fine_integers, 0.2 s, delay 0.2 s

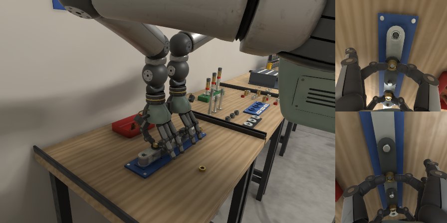R 443 -26 54, -10 0 -100, -100 0 10, 15, tips 0 -20 129, 23 78 145, 0 13 130, -23 79 145. L 443 95 54, -8 0 -100, 100 1 -8, 15, tips 0 19 129, 23 -84 143, 0 -13 130, -23 -81 144. Base. Camera 54 580 415, 55 -75 -36, -79 -61 6
44308,-2649,5426,21779,-21675,-1081,1507,0,-1956,12866,2303,7821,14512,0,1321,12976,-2303,7930,14478,44345,9451,5430,-21660,-21885,867,1496,0,1928,12881,2303,-8405,14309,0,-1338,12998,-2303,-8144,14408,0,0,0

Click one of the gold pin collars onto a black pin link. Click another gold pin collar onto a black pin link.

44320,-2701,4848,21742,-21618,-1127,56,0,176,11446,2303,7784,14528,0,-1755,10601,-2303,7893,14495,44354,9402,5005,-21640,-21844,932,56,0,-215,11376,2303,-8839,14011,0,1864,10525,-2303,-8117,14422,-5,4,0
